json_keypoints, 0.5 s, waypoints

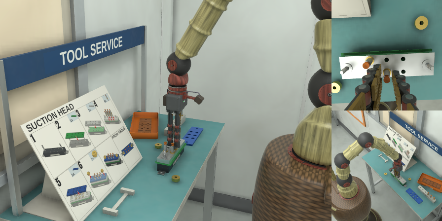R 510 -60 85, 0 1 -100, 11 -99 -1, 18. Base. Camera 45 985 605, 41 -85 -34, -90 -44 3
{"arm": {"points": [509.7, -60.9, 205.0, 508.0, -40.9, 85.2, 512.1, -78.9, 84.9]}, "base": [0.0, 0.0, 0.000]}

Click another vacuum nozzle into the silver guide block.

{"arm": {"points": [513.1, -69.7, 236.1, 511.2, -48.4, 116.2, 515.6, -88.9, 115.9]}, "base": [0.0, -0.1, 0.000]}
